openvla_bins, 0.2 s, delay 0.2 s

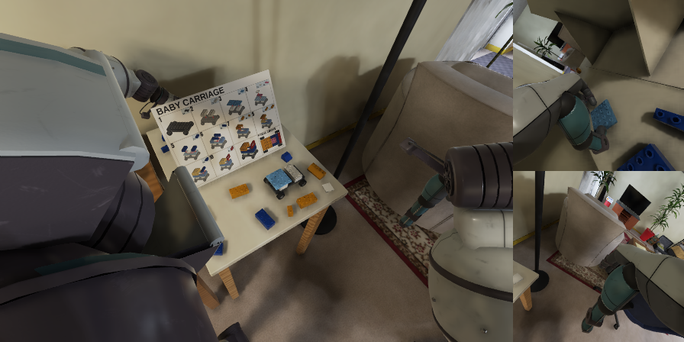R 380 75 511, 0 60 80, 85 -42 31, 119, tips 21 -14 152, 30 130 154, 6 130 155. L -282 -205 1010, 0 38 92, -99 10 -4, 34, tips 24 -21 138, 23 -96 140, 8 -54 93. Base. Head 58 53. Camera 1454, 0 -60 -80

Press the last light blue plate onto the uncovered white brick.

128 128 128 128 128 128 255 128 128 128 128 128 128 128 128 128 127 129 129 128 128 128 72 128 128 128 128 128 128 128 128 128 128 128 128 128 128
